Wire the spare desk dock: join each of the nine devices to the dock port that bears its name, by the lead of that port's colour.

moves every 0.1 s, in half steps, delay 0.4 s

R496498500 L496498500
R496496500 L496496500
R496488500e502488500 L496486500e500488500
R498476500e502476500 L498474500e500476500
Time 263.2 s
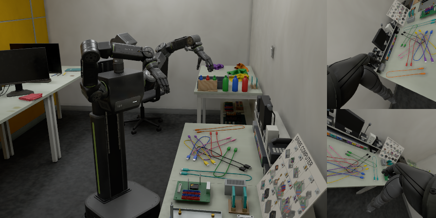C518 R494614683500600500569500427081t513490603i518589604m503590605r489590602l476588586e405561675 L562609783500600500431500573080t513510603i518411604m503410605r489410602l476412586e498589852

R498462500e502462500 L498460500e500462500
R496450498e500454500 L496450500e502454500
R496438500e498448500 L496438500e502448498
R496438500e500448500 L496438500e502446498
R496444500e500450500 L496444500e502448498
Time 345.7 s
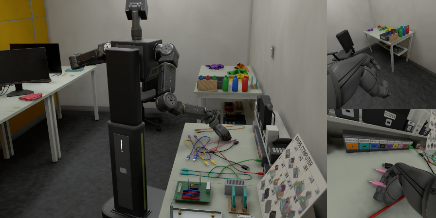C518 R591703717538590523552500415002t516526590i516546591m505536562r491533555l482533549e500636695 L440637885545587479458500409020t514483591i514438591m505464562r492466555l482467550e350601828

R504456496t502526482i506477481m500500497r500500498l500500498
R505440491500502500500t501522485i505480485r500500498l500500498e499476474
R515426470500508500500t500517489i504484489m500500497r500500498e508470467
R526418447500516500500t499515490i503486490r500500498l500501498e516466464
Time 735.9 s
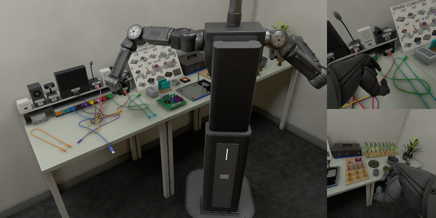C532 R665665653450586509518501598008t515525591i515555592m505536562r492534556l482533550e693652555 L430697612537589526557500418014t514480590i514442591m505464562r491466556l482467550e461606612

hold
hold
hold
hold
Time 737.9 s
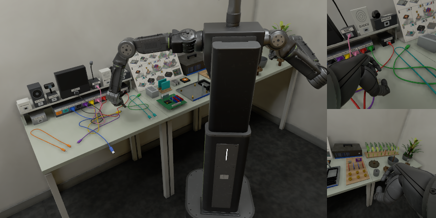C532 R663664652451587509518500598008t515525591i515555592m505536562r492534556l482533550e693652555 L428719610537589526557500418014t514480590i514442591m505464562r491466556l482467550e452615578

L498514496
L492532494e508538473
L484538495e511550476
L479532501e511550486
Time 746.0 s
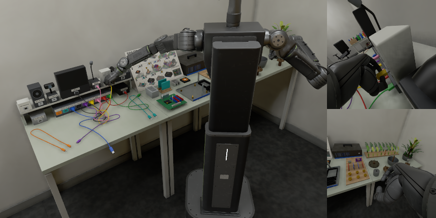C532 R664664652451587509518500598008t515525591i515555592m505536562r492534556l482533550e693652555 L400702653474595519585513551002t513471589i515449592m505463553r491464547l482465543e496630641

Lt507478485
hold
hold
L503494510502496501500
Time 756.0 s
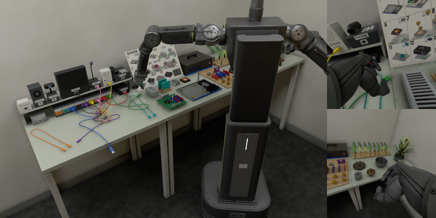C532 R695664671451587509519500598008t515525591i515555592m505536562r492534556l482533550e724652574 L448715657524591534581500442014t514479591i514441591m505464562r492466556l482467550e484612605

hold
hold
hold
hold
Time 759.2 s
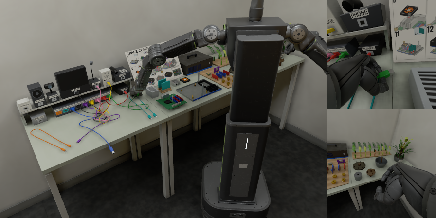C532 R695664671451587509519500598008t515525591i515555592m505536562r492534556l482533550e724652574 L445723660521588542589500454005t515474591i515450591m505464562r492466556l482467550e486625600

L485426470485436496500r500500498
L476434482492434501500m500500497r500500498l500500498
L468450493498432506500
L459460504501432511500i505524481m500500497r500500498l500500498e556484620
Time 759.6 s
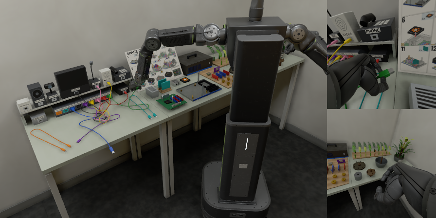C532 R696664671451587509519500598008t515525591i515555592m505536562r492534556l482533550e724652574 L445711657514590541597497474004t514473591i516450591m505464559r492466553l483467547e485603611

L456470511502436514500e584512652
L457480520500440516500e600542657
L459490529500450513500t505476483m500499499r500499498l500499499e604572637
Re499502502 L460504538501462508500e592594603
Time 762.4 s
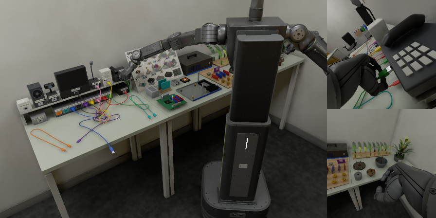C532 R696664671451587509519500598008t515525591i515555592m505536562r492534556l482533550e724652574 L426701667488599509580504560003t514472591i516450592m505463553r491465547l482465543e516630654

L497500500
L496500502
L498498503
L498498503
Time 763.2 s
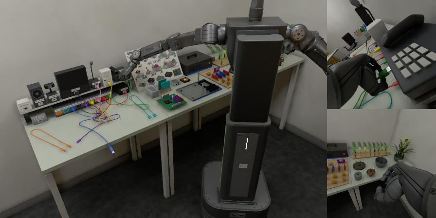C532 R696664671451587509519500598008t515525591i515555592m505536562r492534556l482533550e724652574 L425701667488599509580504560003t514472591i516450592m505463553r491465547l482465543e515631652

L495496509509502507500
hold
hold
L498500503502500501500
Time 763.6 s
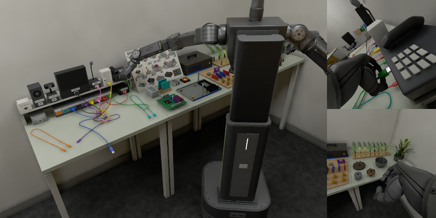C532 R696664671451587509519500598008t515525591i515555592m505536562r492534556l482533550e724652574 L424701668486598512580504560003t513472591i515449592m505463553r491465547l482465543e515630652

hold
hold
L503500500
L505500497
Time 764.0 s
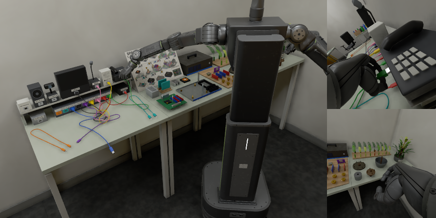C532 R696664671451587509519500598008t515525591i515555592m505536562r492534556l482533550e724652574 L424701669484598514579504561003t513472591i515449592m505463553r491465547l482465543e516630653

hold
hold
hold
hold
L502498497
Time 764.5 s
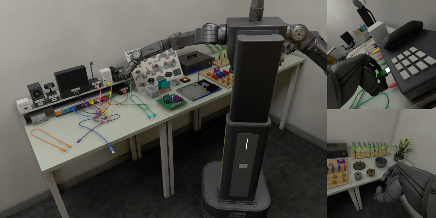C532 R696665671451587509519500598008t515525591i515555592m505536562r492534556l482533550e724652574 L425701669484598514580504560003t514472591i516450592m505463553r491465547l482465543e517630655

hold
hold
hold
hold
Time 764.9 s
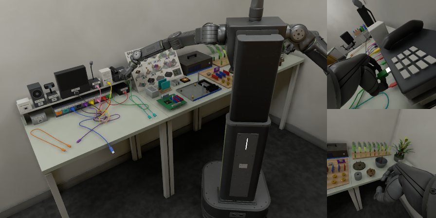C532 R696664671451587509519500598008t515525591i515555592m505536562r492534556l482533550e724652574 L425701668484598514580504560003t515472591i516450592m505463553r491465547l482465543e517630655

hold
L502498497500504500500
L501498496500508500500
L502498497500508500500
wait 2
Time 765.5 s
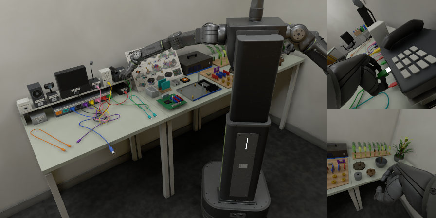C532 R696664671451587509519500598008t515525591i515555592m505536562r492534556l482533550e724652574 L425701668484598514580504560003t515472591i516450592m505463553r491465547l482465543e517629655

hold
hold
hold
L498498499
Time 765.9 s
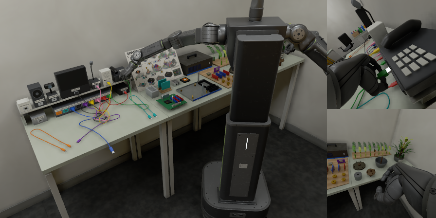C532 R696664671451587509519500598008t515525591i515555592m505536562r492534556l482533550e724652574 L425701668485598515582504557003t515472591i516450592m505463553r491465547l482465543e518629655

L497498500
L498498503
L498498503
L499498502
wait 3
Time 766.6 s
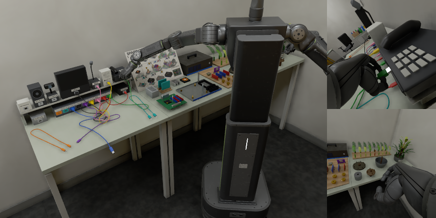C532 R696664671451587509519500598008t515525591i515555592m505536562r492534556l482533550e724652574 L425701669485598514582504557003t515472591i516450592m505463553r491465547l482465543e517629655

L500500500508500503500
L499500502514502508500t504475481i506525477r500499500
L499500502520502513500t505474481
L499498502523502516500
L499498502522500517500i507526477
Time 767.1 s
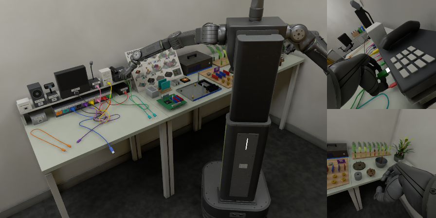C532 R696664671451587509519500598008t515525591i515555592m505536562r492534556l482533550e724652574 L424701669484598516582504557003t515472591i516450592m505463553r491465547l482465543e517629655

L499498502517500514500t505474480
L498498506511498509500
L497498508
L496498505502496501500
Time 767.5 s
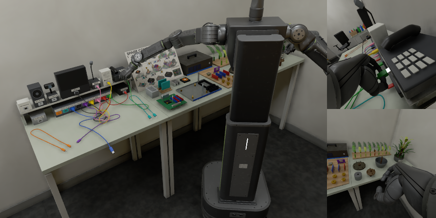C532 R696664671451587509519500598008t515525591i515555592m505536562r492534556l482533550e724652574 L424701670478594527582503557004t515472591i515450592m505463553r491464547l482465543e519627657

hold
L496498505
hold
hold
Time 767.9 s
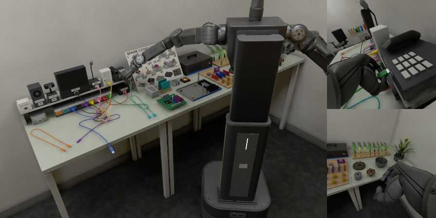C532 R696664671451587509519500598008t515525591i515555592m505536562r492534556l482533550e724652574 L424701671473591532581504558003t516472591i515450592m505463553r491464547l482465543e520627657

L496498505500504500500
L492498507
L491496511500504500500
L490496513
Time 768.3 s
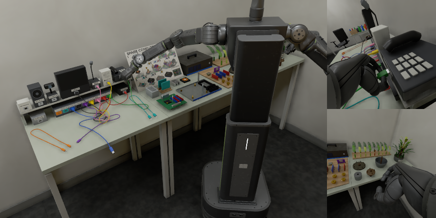C532 R696665671451586509519500598008t515525591i515555592m505536562r492534556l482533550e724652574 L424701671472591532581504559003t516472591i515450592m505463553r491464547l482465543e520628657

hold
hold
hold
Lt503474481
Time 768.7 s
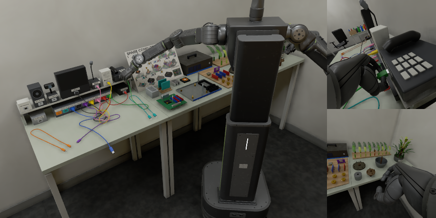C532 R696664671451586509519500598008t515525591i515555592m505536562r492534556l482533550e724652574 L423700671473591532582504557003t516472591i515449592m505463553r491464547l482465543e519628657

hold
L498500503500502500500
L498500503500508500500
L496500505501512498500
L495500506501512498500
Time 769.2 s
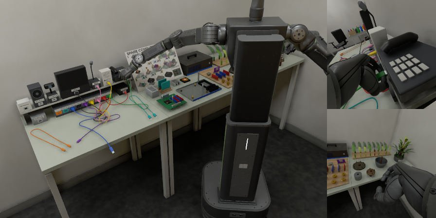C532 R696665671451587509519500598008t515525591i515555592m505536562r492534556l482533550e724652574 L423700672473591532582504557003t516472591i515450592m505463553r491464547l482465543e519628657

L494500508500508500500
hold
L495500509
L495500509500502500500
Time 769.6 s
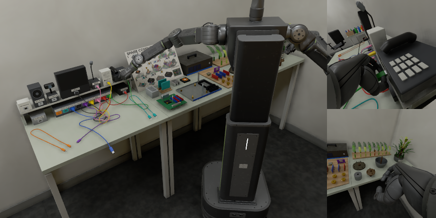C532 R696664671451586509519500598008t515525591i515555592m505536562r492534556l482533550e724652574 L422700672475591534585504553003t516472591i515449592m505463553r491464547l482465543e517625656

hold
hold
L500500503
L502502501
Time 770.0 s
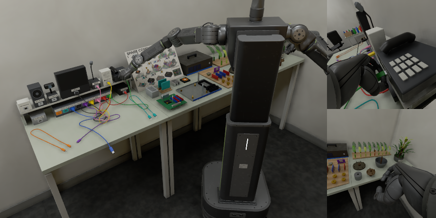C532 R696664671451586509519500598008t515525591i515555592m505536562r492534556l482533550e724652574 L422700672475590534586504552003t515472591i515449592m505463553r491464547l482465543e517625656

L504502498
L507500495
Lt502475481i507526476
L504500495
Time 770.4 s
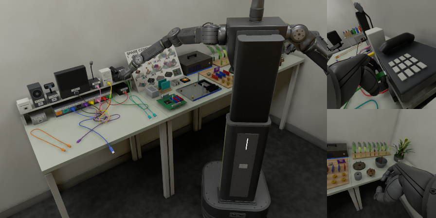C532 R696664671451587509519500598008t515525591i515555592m505536562r492534556l482533550e724652574 L422700672475590535586504551003t515472591i515449592m505463553r491464547l482465543e516624656

hold
hold
hold
hold
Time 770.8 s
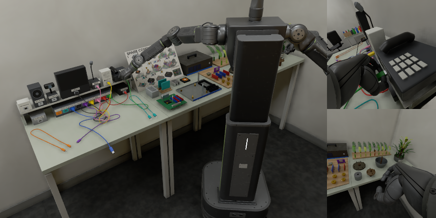C532 R696664671451587509519500598008t515525591i515555592m505536562r492534556l482533550e724652574 L422701672475590535586504551003t516472591i515449592m505463553r491464547l482465543e516623657

hold
hold
hold
hold
hold
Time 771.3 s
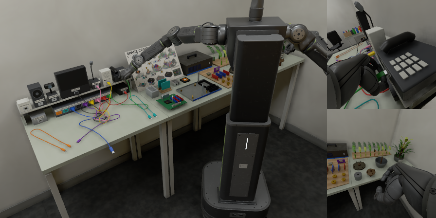C532 R696664671451587509519500598008t515525591i515555592m505536562r492534556l482533550e724652574 L423701672475590535586504551003t516472591i515449592m505463553r491464547l482465543e516623657

hold
Lt501475483i506526478
Lt500487493i503515491
Lt501500500i500501500
Lt500501500i499499500
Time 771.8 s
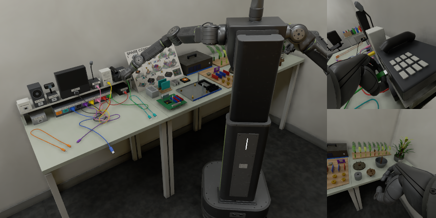C532 R696664671451587509519500598008t515525591i515555592m505536562r492534556l482533550e724652574 L423701672475590534586504551003t516472591i515449592m505463553r491464547l482465543e516623657

Lt500502500i499498500
Lt500502500i500498500
Lt501504500i500497500
Lt500504499i500496499m500501504r500500502l500501501
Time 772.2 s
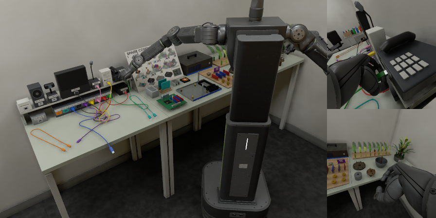C532 R696664671451587509519500598008t515525591i515555592m505536562r492534556l482533550e724652574 L423701672475591534586504551005t516473591i515449592m505463553r491464547l482465543e516623657

Lt499502499m500501506r500500503l500502505
Li500499500m500501506r500501503l500501503
Li500501500m500500505r500502505l501502503
Lt499499500r500501503l501501504
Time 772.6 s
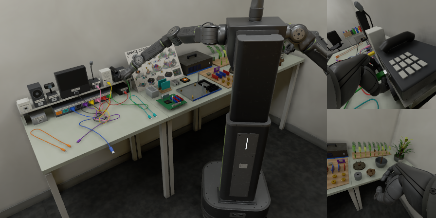C532 R696664671451587509519500598008t515525591i515555592m505536562r492534556l482533550e724652574 L423701672475591534586504551010t516477591i515445592m505463554r491464548l482465543e516623657

Lm500499502r500500503
Lr500500502
Lm500500501
L503498492
